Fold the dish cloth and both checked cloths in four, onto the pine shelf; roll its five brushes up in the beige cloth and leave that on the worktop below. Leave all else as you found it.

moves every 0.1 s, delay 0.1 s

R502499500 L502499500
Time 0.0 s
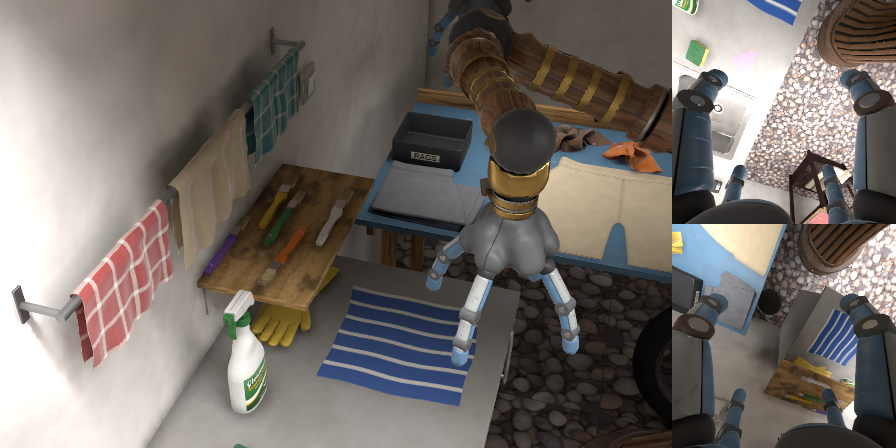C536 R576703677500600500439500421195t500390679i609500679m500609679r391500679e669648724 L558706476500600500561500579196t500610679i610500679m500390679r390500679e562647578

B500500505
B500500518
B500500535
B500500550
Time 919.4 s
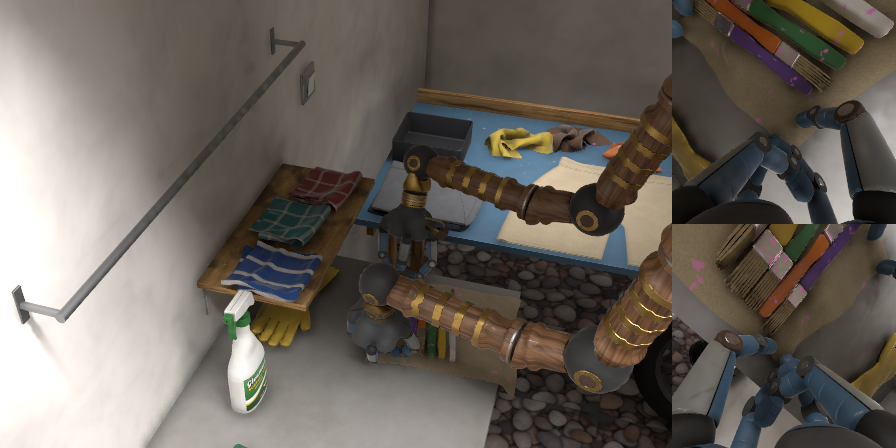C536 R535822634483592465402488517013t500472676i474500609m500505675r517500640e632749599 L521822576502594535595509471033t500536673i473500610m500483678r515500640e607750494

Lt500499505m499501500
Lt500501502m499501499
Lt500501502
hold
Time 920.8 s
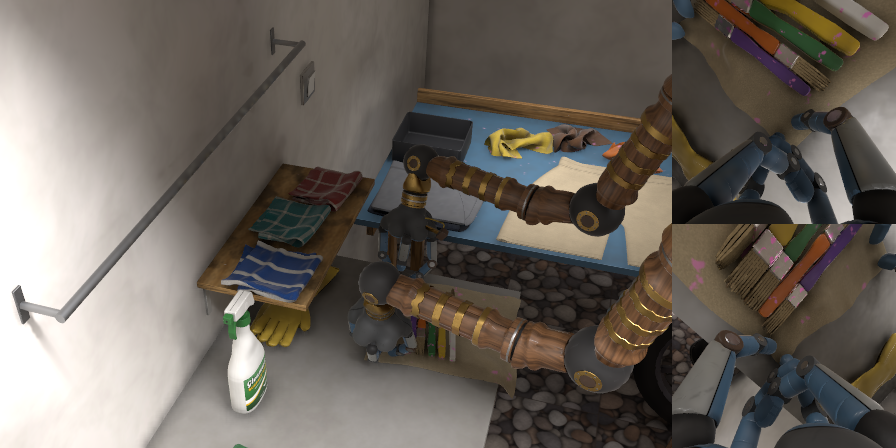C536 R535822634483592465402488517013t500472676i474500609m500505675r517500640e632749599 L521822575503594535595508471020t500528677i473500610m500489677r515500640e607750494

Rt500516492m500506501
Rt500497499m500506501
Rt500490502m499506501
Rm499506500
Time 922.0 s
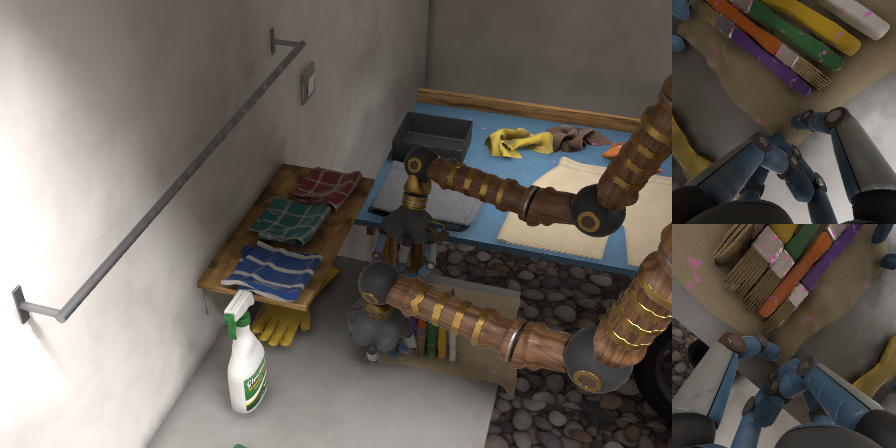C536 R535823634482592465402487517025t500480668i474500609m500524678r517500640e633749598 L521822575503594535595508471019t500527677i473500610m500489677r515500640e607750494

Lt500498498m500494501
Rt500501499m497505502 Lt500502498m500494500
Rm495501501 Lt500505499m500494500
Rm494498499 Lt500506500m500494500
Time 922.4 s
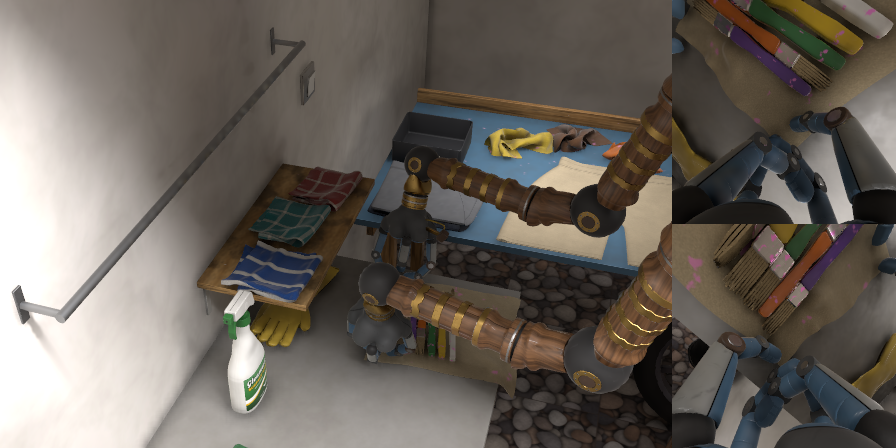C536 R535822634482592465402487517027t500482665i474500609m502528680r517500640e633749598 L521822576502594535595508471022t500525674i473500610m500483678r515500640e607750494

Rm492496498 Lt500506501m500494500
Rt500500501m491494498 Lt500506503m500494500
Rt500499501m492493497 Lt500505506m500494500
Rt500499501m494494498 Lt500503507m500492502
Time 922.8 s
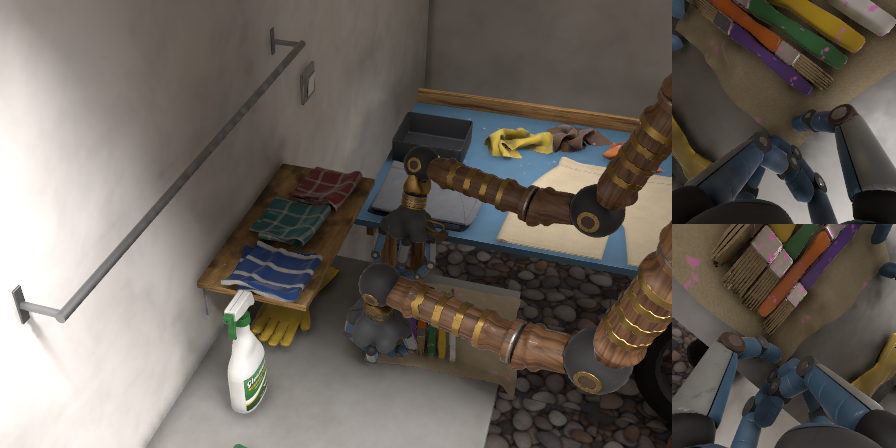C536 R535822634482592465402487517023t500482665i474500609m498525679r517500640e633749598 L521823576502594535595509471032t500528673i473500610m500476677r515500640e607750493

Rt500499501m498497499 Lt500499506m500495502
Rt500499502m503501501 Lt500501506
Rm508505503 Lt500504505
R500502499500500500500t500499502m510509504 Lt500507503
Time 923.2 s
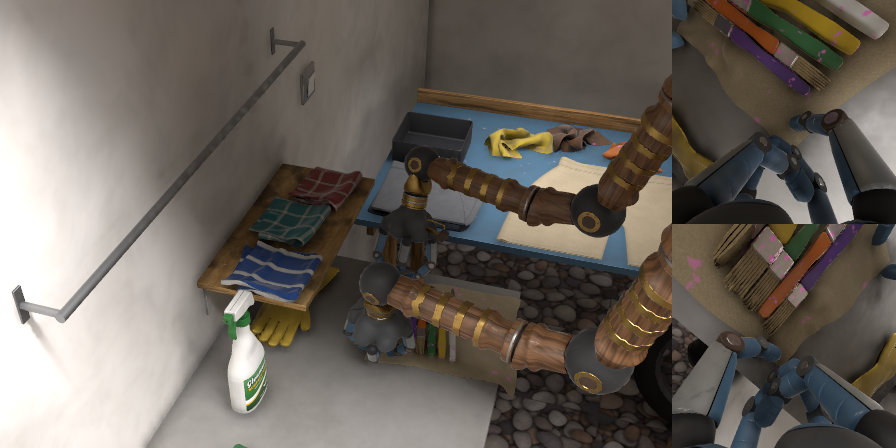C536 R535822634482592466402487517021t500481668i474500609m496521677r517500640e633749598 L521822575502594535595509471035t500524678i473500610m500470679r515500640e607750493

R500502499501500504500t500499502m510512504 L499505500500500499500t500511501
R501503499501500508500m506512503 L499504500500500498500
R502503498501500510500t500501498m499509502 L500503499499500497500t500511500
R503502498502500510500t500499499m492502500 L502502498499500497500t500510500
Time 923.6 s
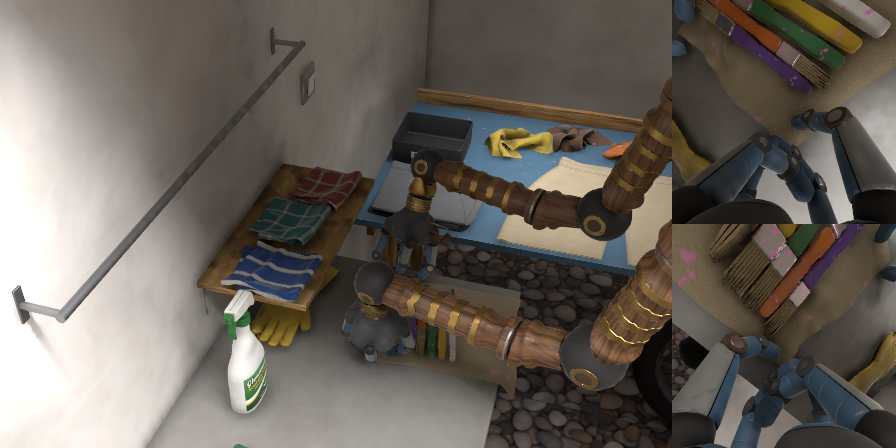C536 R535823634474591466404479517031t500481669i474500609m508532681r517500640e636750597 L520822576505594534595506471039t500528676i473500610m500470679r515500640e606749495

R503502499502500507500t500499499m493494498 L502502498t500507499m500501500
Rt500499499m496492498 Lt500498498
Rt500499498m499493498 L501503499t500488497m498502500
R500502499t500499499 Lt500492501m497503500
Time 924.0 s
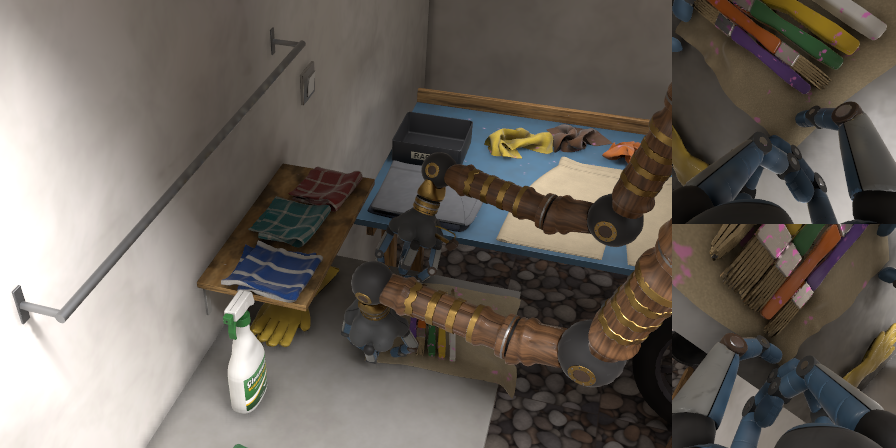C536 R535824634468589468405472516026t500483665i474500609m501528680r517500640e641752594 L521822575507594534596504471045t500534675i473500610m501470679r515500640e605749496

Rt500500499m499494498 Lm496503500
Rm498492498 Lt500497498m495502501
R501502498m497491497 L503503499t500501499m494501501
Rm496491497 Lm494500501
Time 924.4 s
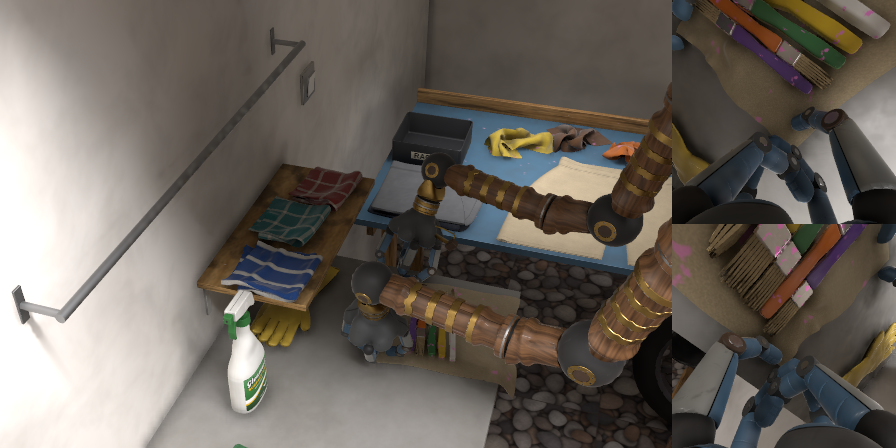C536 R535824634467589468406471516022t500483664i474500609m501525679r517500640e641752594 L520822576506594534596504471035t500526674i473500610m500472679r515500640e605749496

Lt500501499m494498501
Rt500499501m495495498 Lm495497501
Rm495498499 Lm496497501
R502503499t500499501m495501499 Lt500498498m497496501
R502502499t500499501m495504500 L501503498
R502496499m495507501 L501497498t500498498m498496501
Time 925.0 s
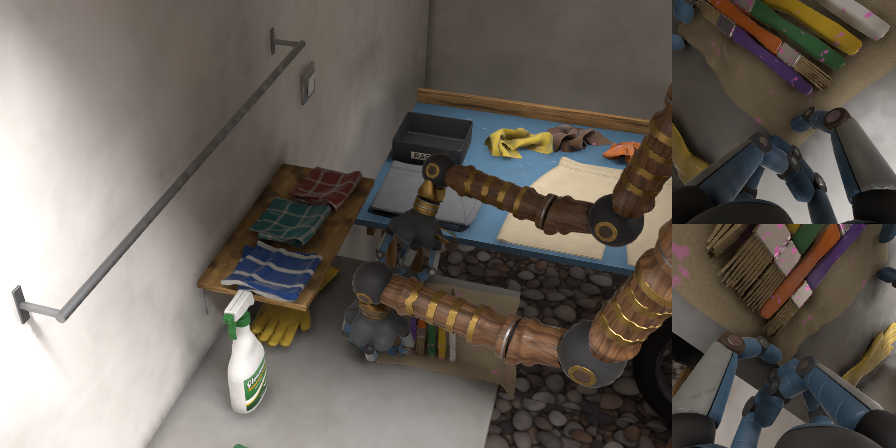C536 R535824634467589468406470516020t500482664i474500609m500522678r517500640e641752594 L521822576506594534596505471036t500526672i473500610m499470679r515500640e605749496

R501490499t500499502m496508503 L501491498t500498498m498496501
R500488499501501498500m501504502 L501489499498500499500t500498498m501499500
R501490498502502496500t500500502m504499501 L501491499497500499500t500497498m502502500
R500492498503502495500t500499502m504496500 L500493499496500500500t500497497m502503499
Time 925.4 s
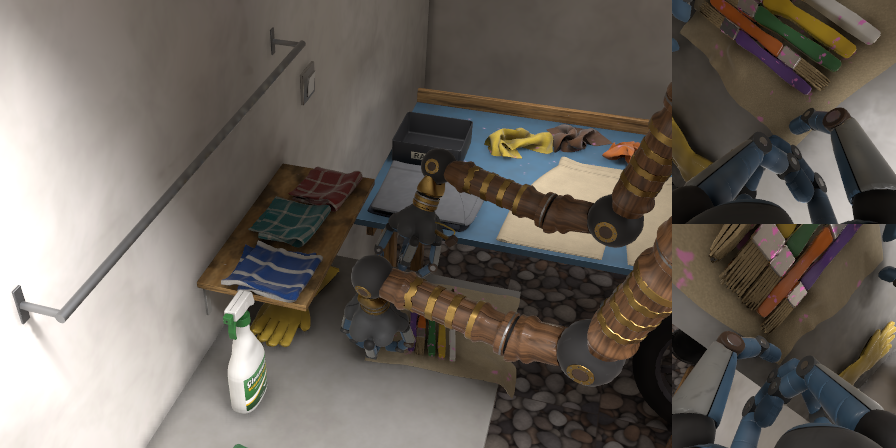C536 R535820634469590469405473517028t500481666i474500609m496529680r517500640e641752593 L521819576507594532596503471037t500523670i473500610m498467679r515500640e605749497

R500492498504502494500m503496499 L500494499495500500500t500497497
R500492497505503493500t500499502 L500495500494500500500t500497497
R499493497505504492500t500499502 L500495500493500500500t500498497
R499493496505504492500 L499495500493500500500t500498498
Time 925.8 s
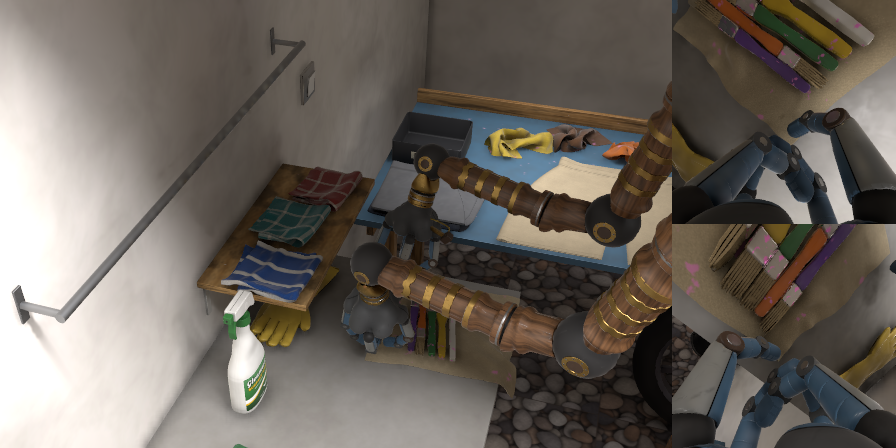C536 R535818634475594475404480519025t500480668i474500609m500525679r517500640e640752593 L521817575507596526596501471031t500520667i473500610m500469679r515500640e603747500

R500493496505503492500 L499495500493500499500
R500494495505503492500t500500498 L499495500493500499500
R500495495505503492500t500499499 L499496500493500500500
R500496495505503492500t500499499 L499497500494500500500t500500501
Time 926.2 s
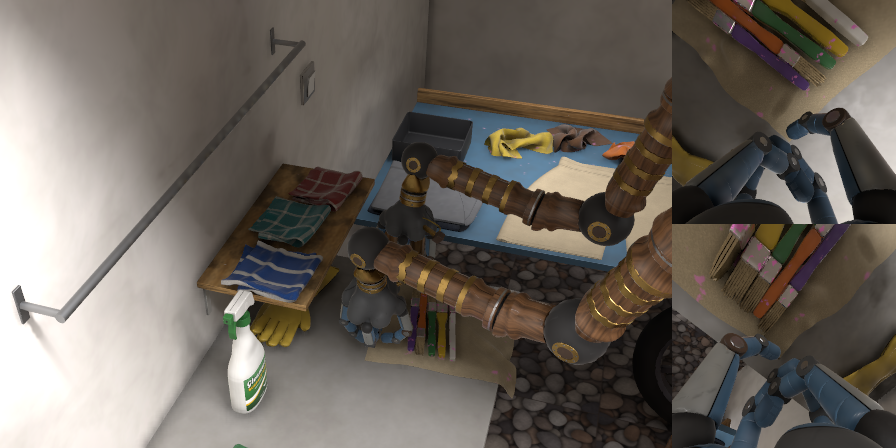C536 R535815633487598484403491524026t500480669i474500609m500525679r517500640e636751593 L520815576508599514596497471029t500518665i473500610m500469679r515500640e600745505

R500497495505503492500t500501498 L499497500494500500500
R500497495505503492500 L498498500494500500500t500501501
R500498495505503493500t500502498 L498498500494500500500t500501501
R500498495504503494500t500502498 L499498500495500500500t500501501
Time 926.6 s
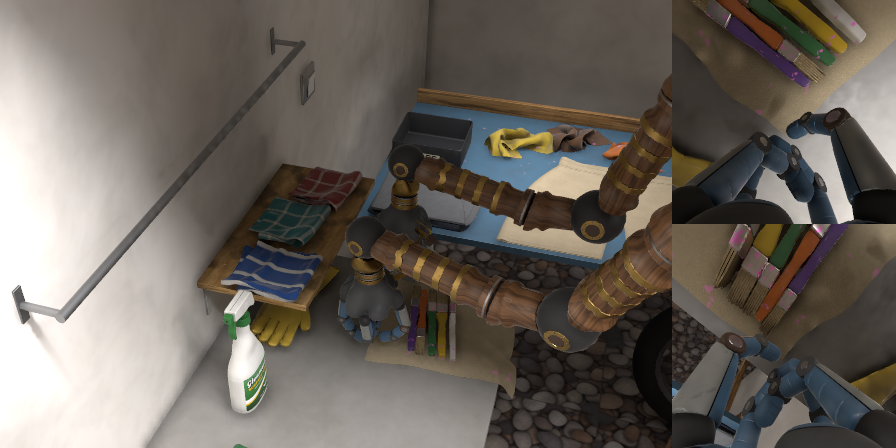C536 R535814632497600491404500528025t500480667i474500609m500525679r517500640e632750593 L519815576508599506596494471029t500518666i473500610m500469679r515500640e598742509

R500498495503502495500t500502498 L499499500495500500500t500501502
R500498496503502496500t500501498 L499499500496500500500
R501499496503502496500 L500499499497501500500t500501502
Lt500501502
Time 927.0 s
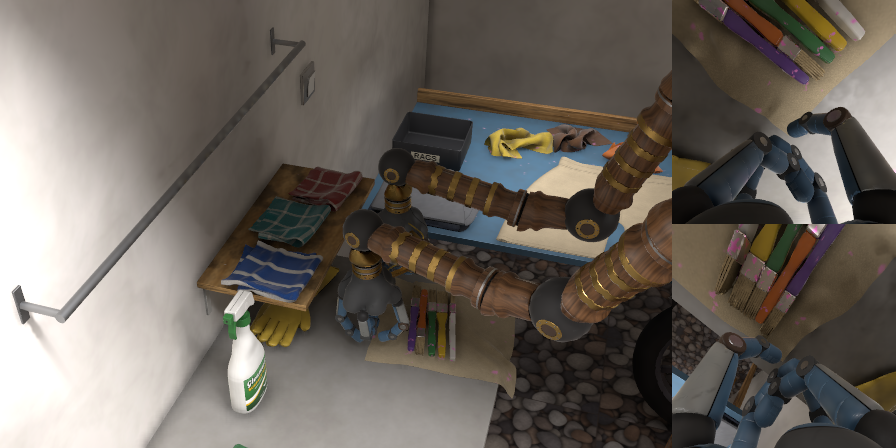C536 R535814630506600497406506532023t500482664i474500609m500525679r517500640e629749593 L518814576508600498595492472031t500520668i473500610m500469679r515500640e595740513

L500499499t500501502
hold
Rt500500501 Lt500499498
Rt500491501i502500509m500506500r502500502 Lt500500499
Ri504500512r495500508 Lt500501499
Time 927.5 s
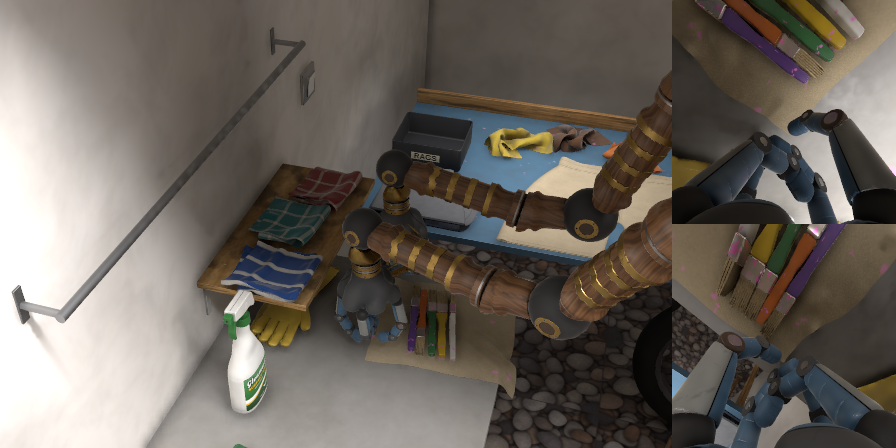C536 R535814630507600498406507533023t500482664i474500609m500525679r517500640e628748593 L518814576508600497595491471032t500521670i473500610m500469679r515500640e595739514

Rt500491501m500506500r492500510 Lt500500498
Rt500492501i504500511m500506499r491500510
Rt500494501i505500511m500506499r491500510 Lt500498498
Rt500496501i505500511m500506499r490500509 Lt500498497
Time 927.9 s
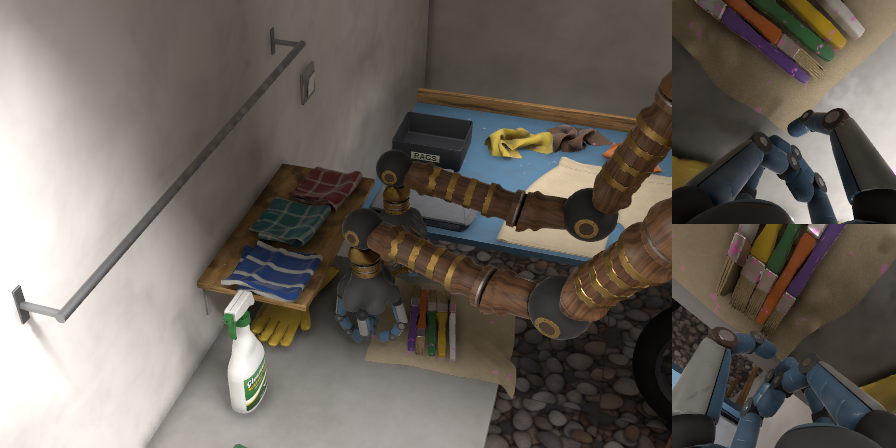C536 R535814630507600498406507532040t500471666i476500618m500531679r509500651e628748593 L518814576508600497595491471031t500520667i473500610m500469679r515500640e595739514

Ri505500511m500508500r490500509
Rt500499501i506500511m500509501r489500509
Rt500499501i506500511m500508501r489500508
Rt500499502i507500511r488500508
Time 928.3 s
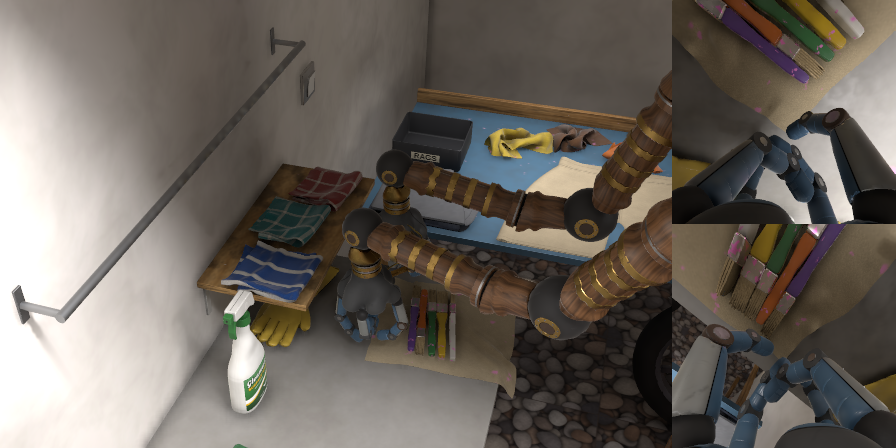C536 R535814630507600498406507532052t500467667i482500632m500540678r498500663e628748593 L518814576508600497595491471029t500518664i473500610m500469679r515500640e595739514

Rt500499502i507500510r488500508
Rt500499502i508500510r488500507 Lt500500501
Rt500499502i508500510r487500507
Rt500498502i509500510r488500505 Lt500509501i502500510m500494499r503500501
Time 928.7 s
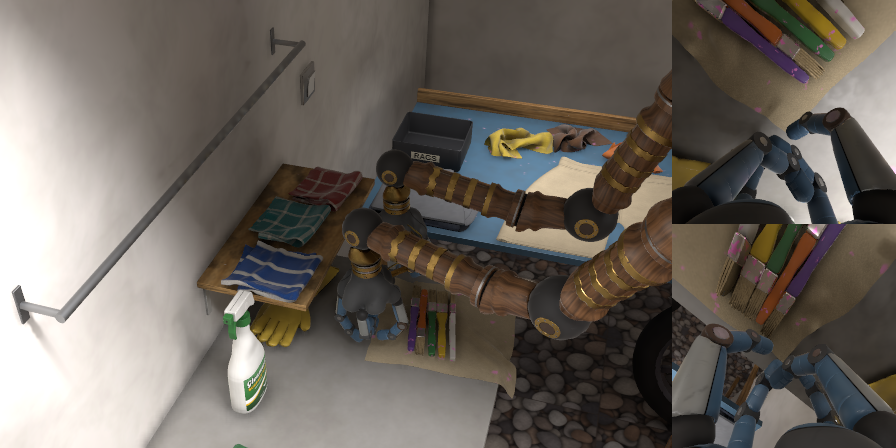C536 R535814630507600498406507532059t500466669i490500644m500544679r484500672e628748593 L518814576508600497595491471029t500518664i473500610m500469679r515500640e595739514

Rt500498503i509500509r489500504 Lt500509501i504500511r497500506
Rt500497503i510500509r490500503 Lt500509501i504500511m500494499r492500510
Rt500497503i510500509r492500502 Lt500508501i504500511m500491501r491500510
Rt500497503i510500508 Lt500506501i505500511m500491501r491500510
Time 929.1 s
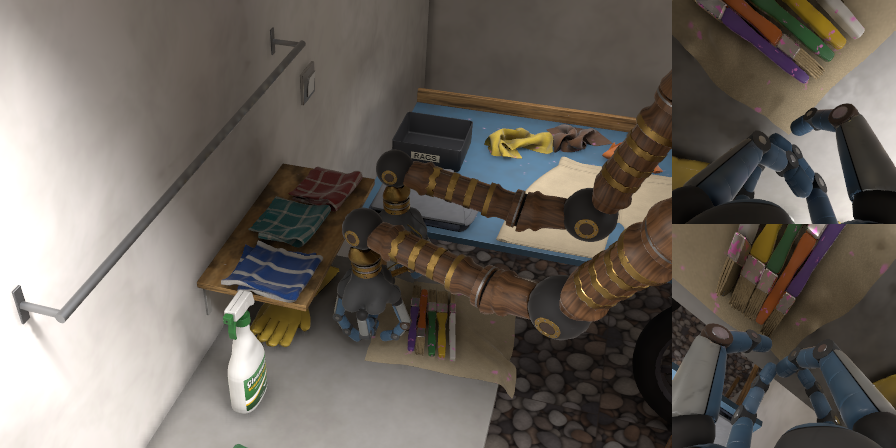C536 R535814630507600498406507532061t500464673i500500655m500544679r471500678e628748593 L518814576508600497595491471043t500527665i475500615m500464678r512500647e595739514

Rt500496503i511500508 Lt500504501i505500511r490500509
Rt500496503i511500508 Li505500511r490500509
Rt500495503i511500507 Lt500501501i506500511r489500509
Ri512500507 Lt500501501i506500511r489500508
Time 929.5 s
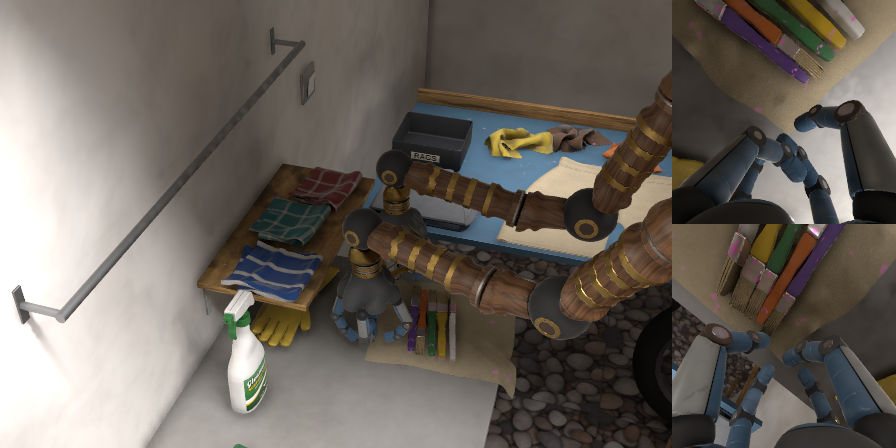C536 R535814630507600498406507532066t500459676i513500665m500544679r466500679e628748593 L518814576508600497595491471057t500532667i480500628m500456679r500500659e595739514

Ri512500506 Lt500501502i507500511r489500508
Ri511500506 Lt500501502i507500510r488500507
Ri508500505 Lt500501502i508500510r488500507
Ri506500504 Lt500501502i508500510r488499507
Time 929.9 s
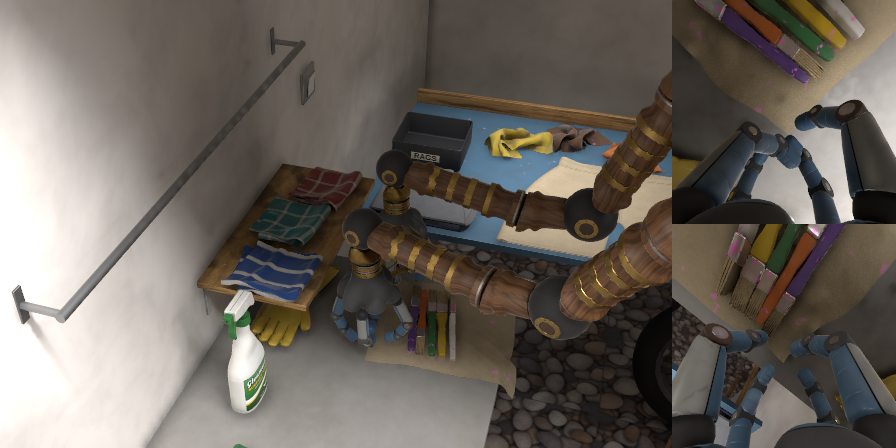C536 R535814630507600498406507532069t500456678i526500673m500544679r466500679e628748593 L518814576508600497595491471059t500534669i487500641m500456679r487501668e595739514

Ri505500503 Lt500502502i509500509r487499506
Ri504500503 Lt500502503i509500510r487500506
Lt500503503i509500509r489500504
Lt500503503i510500509
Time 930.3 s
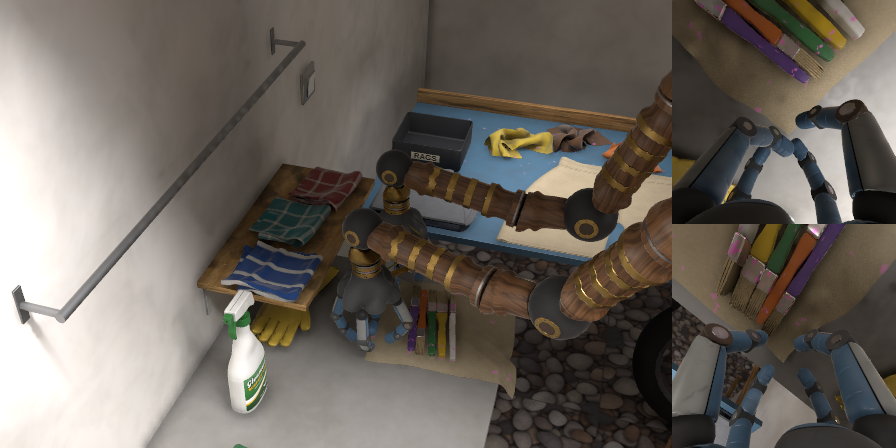C536 R535814630507600498406507532069t500455679i532500677m500544679r466500679e628748593 L518814576508600497595491471060t500535671i496500651m500456679r475500675e595739514

Lt500503503i510500508r496500501
Rt500510500 Lt500504503i511500508
Rt500509502 Lt500505503i511500507
Rt500511501 Lt500505503i511500507
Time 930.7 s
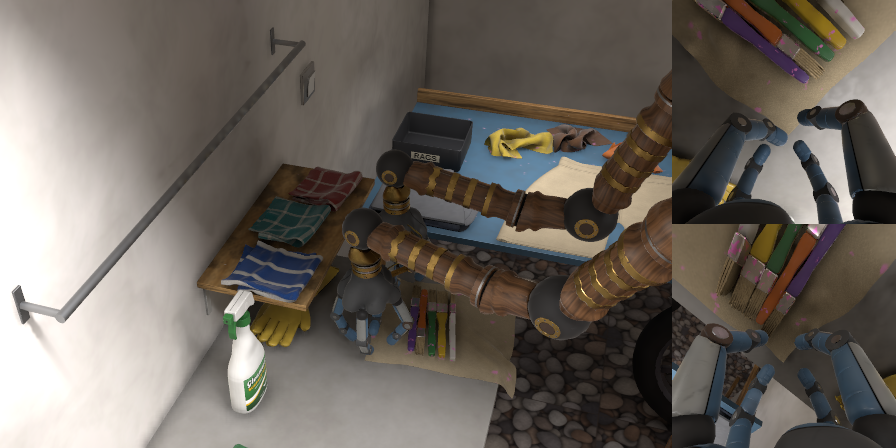C536 R535814630507600498406507532068t500457679i535500679m500544679r466500679e628748593 L518814576508600497595491471065t500540676i508500663m500456679r466500679e595739514

Rt500518494 Li512500507
Rt500523489 Li512500506
Rt500522488 Li512500506
Rt500518490 Li509500505
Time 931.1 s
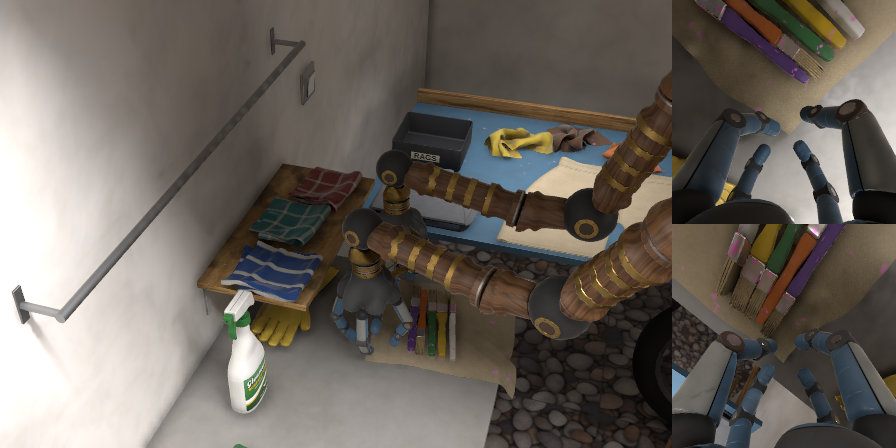C536 R535814630507600498406507532047t500478674i535500679m500544679r466500679e628748593 L518814576508600497595491471070t500545678i522500671m500456679r466500679e595739514

Rt500516491 Li506500504
Rt500514491 Li504500503
Rt500514491 Li504500503
Rt500513491
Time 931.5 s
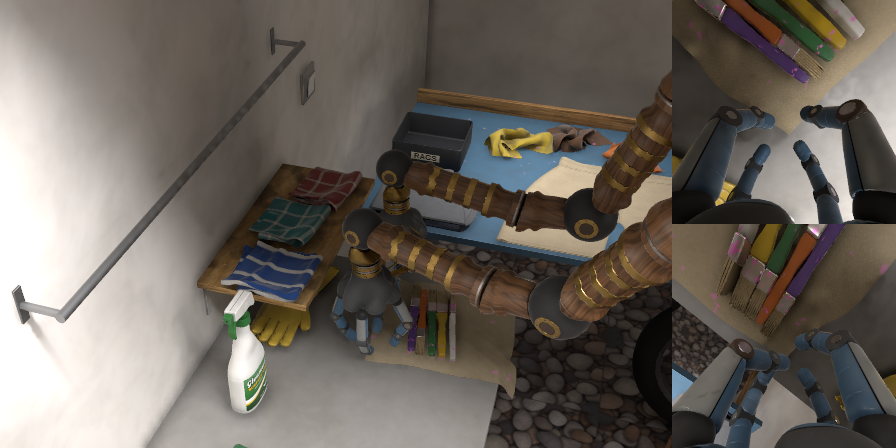C536 R535814630507600497406507532025t500500662i535500679m500544679r466500679e628748593 L518814576508600497595491471070t500545679i531500676m500456679r466500679e595739514

Rt500514486 Li503500502
Rt500515483
Rt500514484 Lt500490500
Rt500513483 Lt500491502
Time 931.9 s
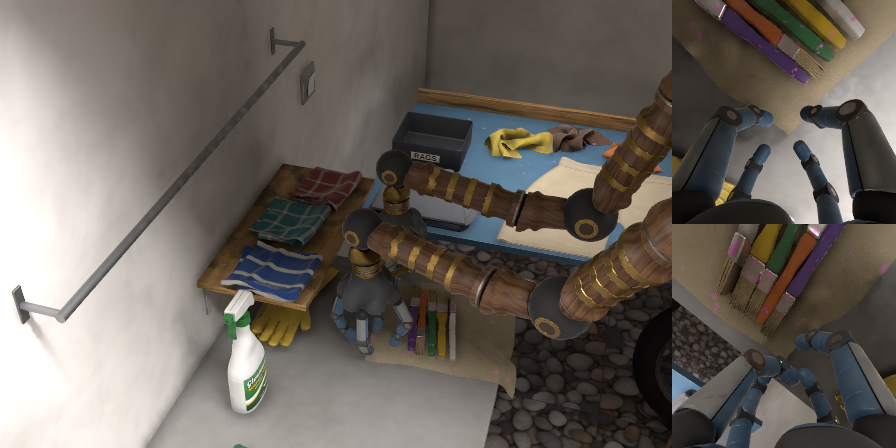C536 R535814630507600498406507532007t500518647i535500679m500544679r466500679e628748593 L518814576508600497595491471070t500545679i534500679m500456679r466500679e595739514

Rt500511484 Lt500489501
Rt500507487 Lt500482494
Rt500504491 Lt500477489
Rt500502494 Lt500478488
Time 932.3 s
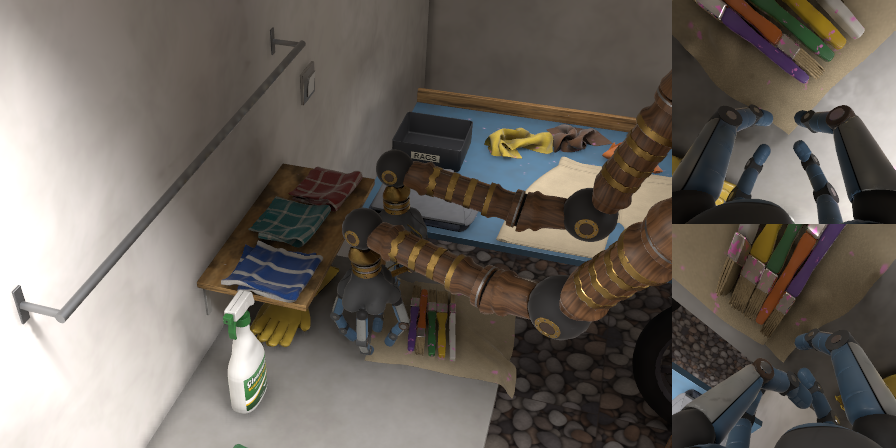C536 R535814630507600498406507532000t500532627i535500679m500544679r466500679e628748593 L518814576508600497595491471056t500531679i535500679m500456679r466500679e595739514

Rt500501495 Lt500482490
Rt500501498 Lt500484491
Lt500486492
Rt500500501 Lt500486491
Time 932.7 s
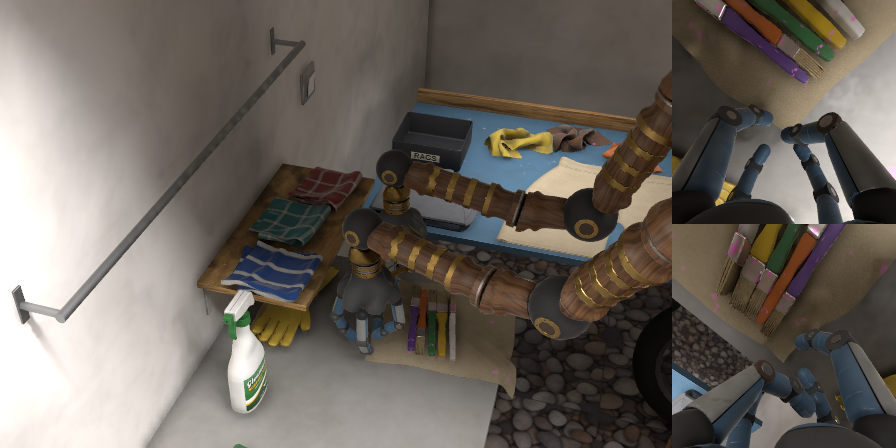C536 R535814630507600498406507532000t500534620i535500679m500544679r466500679e628748593 L518814576508600497595491471030t500505665i535500679m500456679r466500679e595739514

Rt500500501 Lt500487491
Lt500486486
Lt500485483
Rm500493501 Lt500485484
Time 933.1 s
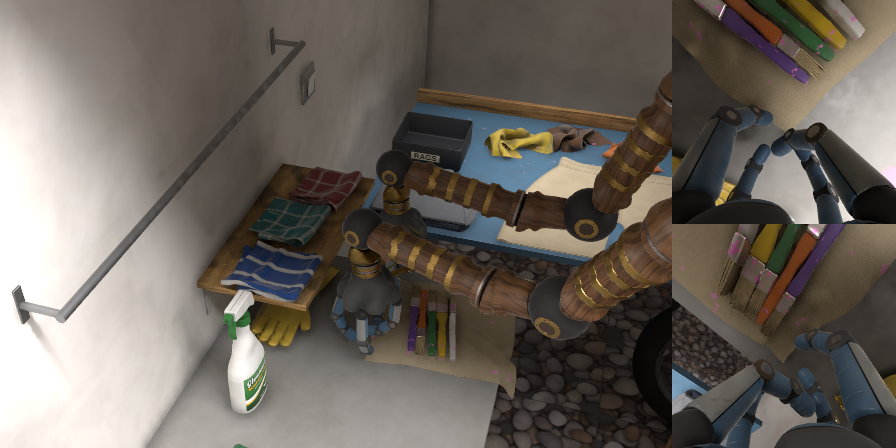C536 R535814630507600498406507532000t500534621i535500679m500544679r466500679e628748593 L518814576508600497595491471013t500488653i535500679m500456679r466500679e595739514

Rm500494501 Lt500487483
Rm500488496 Lt500489484
Rm500487495 Lt500493488
Rm500487495 Lt500496491
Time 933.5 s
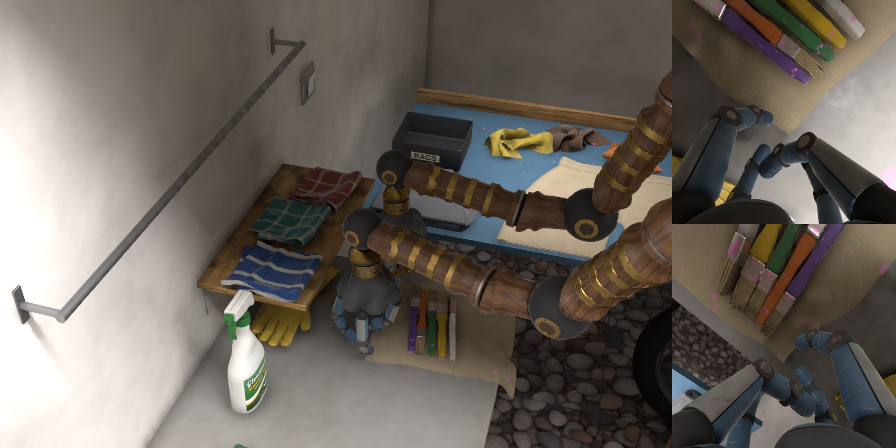C536 R535814630507600498406507532000t500535622i535500679m500538679r466500679e628748593 L518814576508600497595491471000t500470632i535500679m500456679r466500679e595739514

Rm500487494 Lt500498494
Rm500488494 Lt500499495
Rm500488494
Rm500490495 Lt500500499
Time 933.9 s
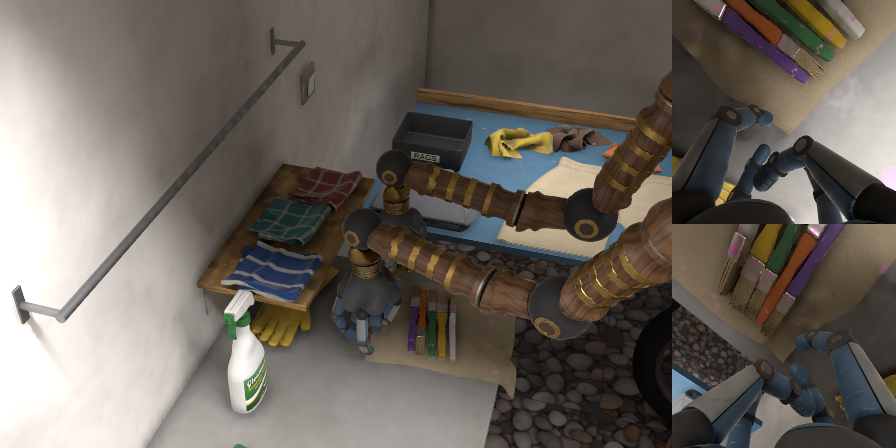C536 R535814630507600498406507532000t500535622i535500679m500524673r466500679e628748593 L518814576508600497595491471000t500466623i535500679m500456679r466500679e595739514

Rm500491496 Lt500500501
Rm500491496
Rm500491496
Rm500491496
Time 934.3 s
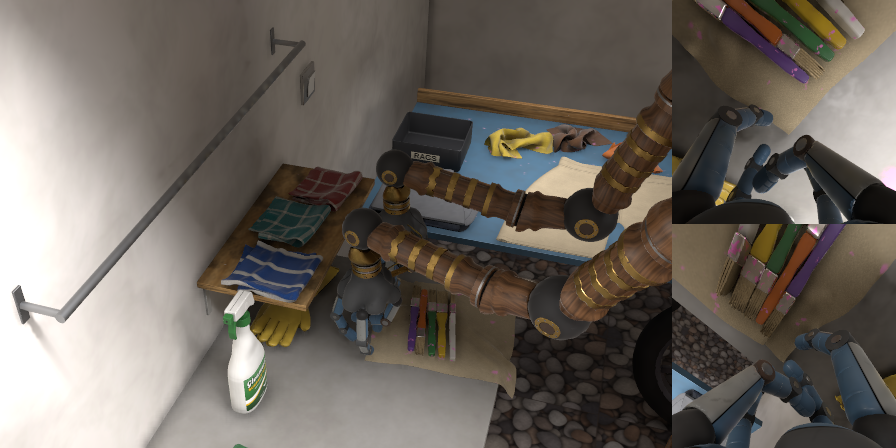C536 R535814630507600498406507532000t500534622i535500679m500511666r466500679e628748593 L518814576508600497595491471000t500466622i535500679m500456679r466500679e595739514

Rm500491495 Lm500506501
Rm500491495
Rm500491495 Lm500513495
Rm500491495 Lm500513495
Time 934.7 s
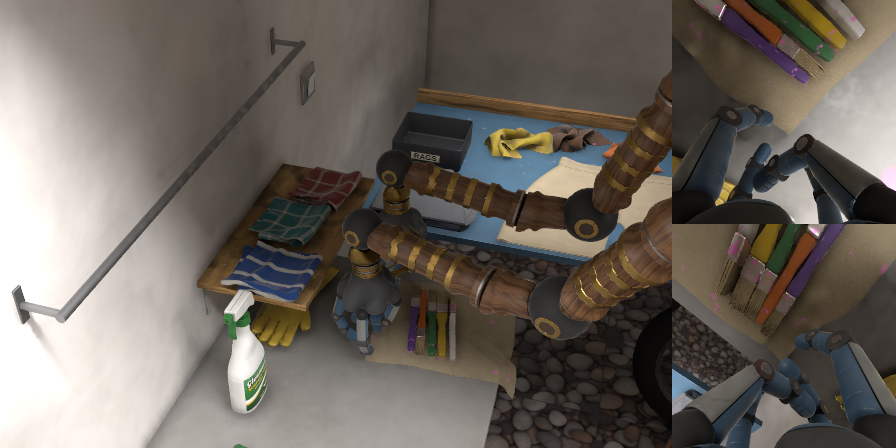C536 R535814630507600498406507532000t500534621i535500679m500504663r466500679e628748593 L518814576508600497595491471000t500466622i535500679m500459680r466500679e595739514

Rt500500499m500491494 Lm500513495
Rm500491494 Lm500512494
Rm500491494 Lm500512494
Rm500491494 Lm500511494
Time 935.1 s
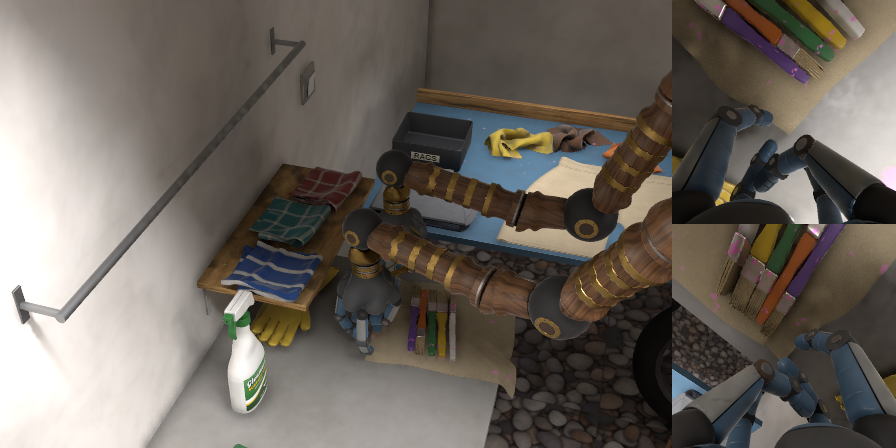C536 R535814630507600498406507532000t500533621i535500679m500501662r466500679e628748593 L518814576508600497595491471000t500466622i535500679m500472674r466500679e595739514

Lm500509496
Rt500502501m500492494 Lm500509496
Rt500502502m500492494 Lm500509496
Lm500508496
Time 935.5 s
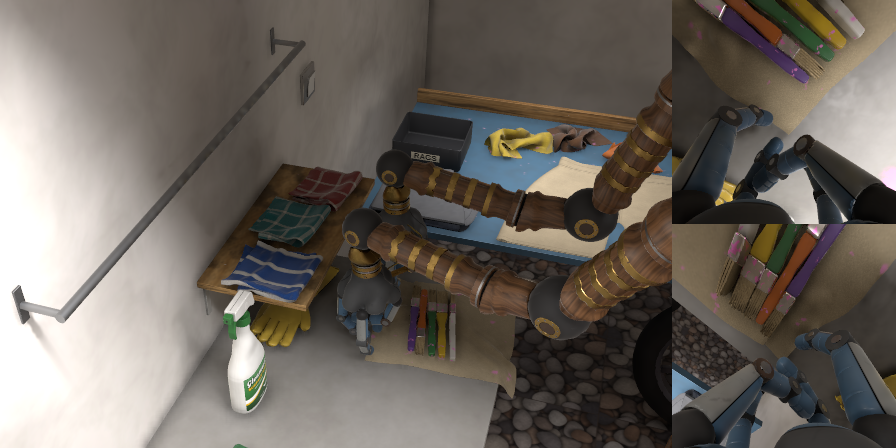C536 R535814630507600498406507532000t500533619i535500679m500499660r466500679e628748593 L518814576508600497595491471000t500466622i535500679m500486667r466500679e595739514

Lm500508496
Rt500501500 Lm500508496
Rt500501499 Lm500508496
Lm500508496
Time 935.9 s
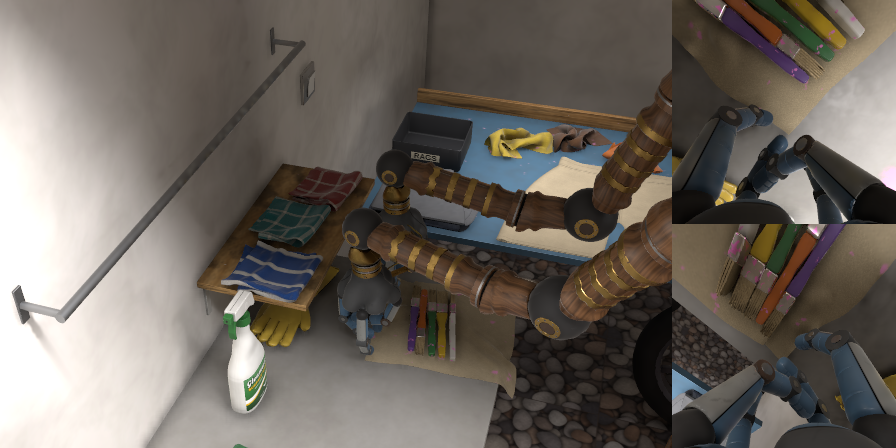C536 R535814630507600498406507532000t500533620i535500679m500499660r466500679e628748593 L518814576508600497595491471000t500466622i535500679m500494663r466500679e595739514

Rt500501500 Lt500500499m500508495
Rt500501501 Lt500500498m500508495
Rt500501502m500492494 Lm500508495
Rt500502503 Lm500508495
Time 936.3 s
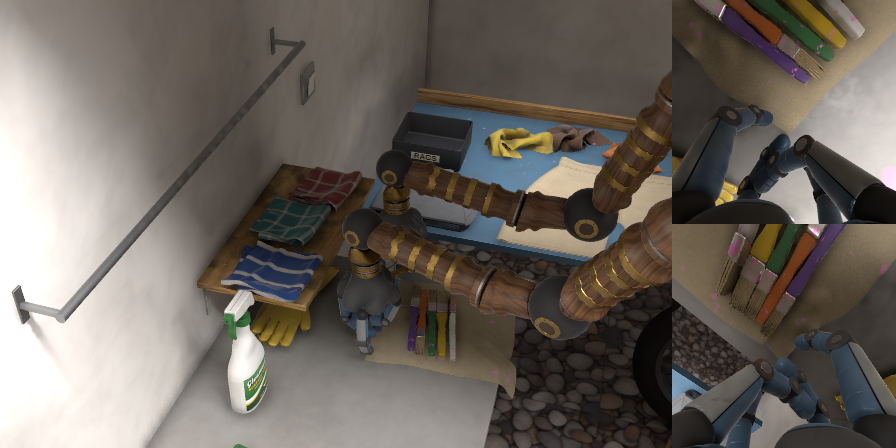C536 R535814630507600498406507532000t500533619i535500679m500498660r466500679e628748593 L518814576508600497595491471000t500467621i535500679m500499661r466500679e595739514

Rm500492495 Lt500499500m500508495
Rt500501503m500494499 Lt500498501m500508495
Rt500501500m500511508 Lt500498502m500508495
Rm500511508
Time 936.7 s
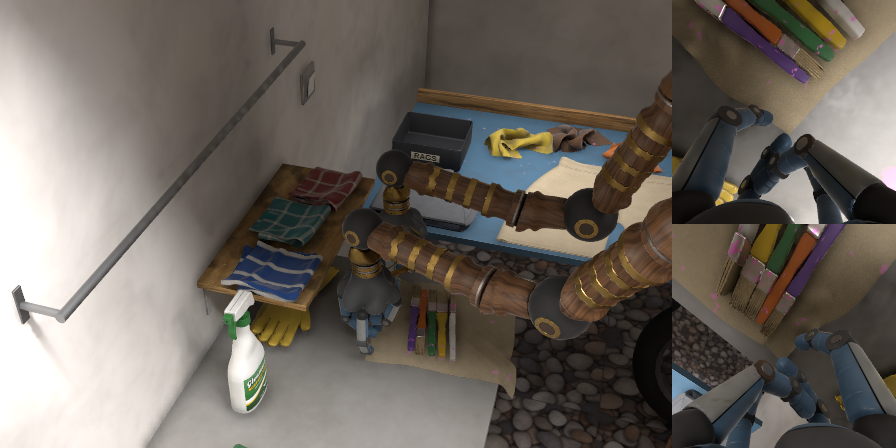C536 R535814630507600498406507532000t500533620i535500679m500500662r466500679e628748593 L518814576508600497595491471000t500467620i535500679m500500661r466500679e595739514

Rm500511507
Rt500500501m500511507 Lt500499500
Rm500511506 Lt500499499
Rt500500502m500510504
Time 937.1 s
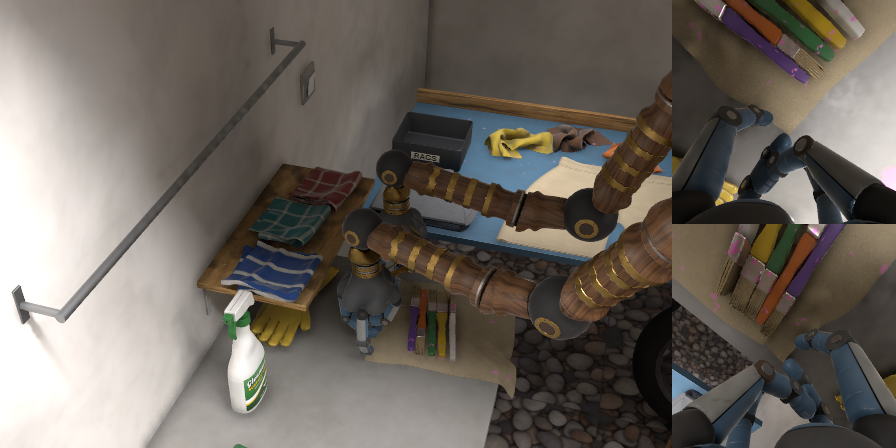C536 R535814630507600498406507532000t500534620i535500679m500513671r466500679e628748593 L518814576508600497595491471000t500467620i535500679m500500661r466500679e595739514

Rm500509503 Lt500499500m500508494
Rm500509503 Lt500499501m500508494
Rm500509502 Lt500499502m500508494
Rt500500499m500509502
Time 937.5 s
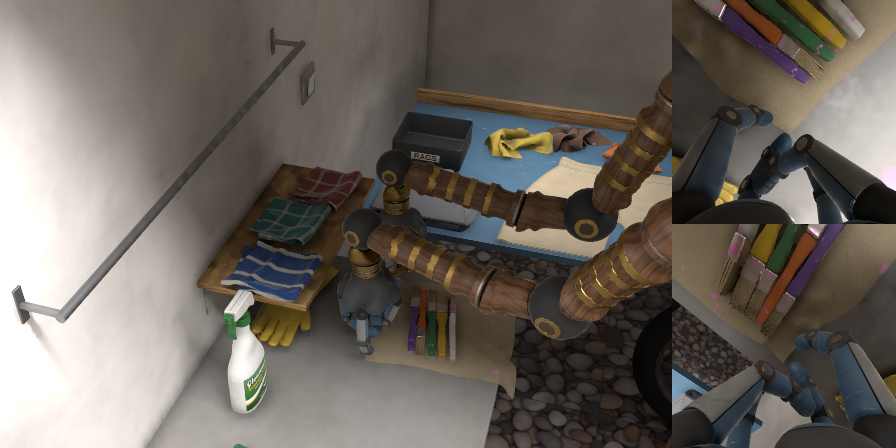C536 R535814630507600498406507532000t500534622i535500679m500525675r466500679e628748593 L518814576508600497595491471000t500467619i535500679m500501660r466500679e595739514

Rm500509502
Rm500510502
Rm500510502 Lt500499500m500506499
Rt500500501m500509502 Lt500499499m500489508
